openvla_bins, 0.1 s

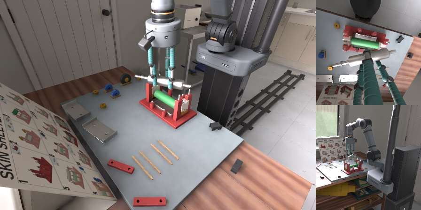R 23 -85 609, 4 77 64, 99 -11 7, 50. Base. Camera 467, 3 -80 -60

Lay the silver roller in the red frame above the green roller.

129 129 137 131 143 141 79 128 128 128
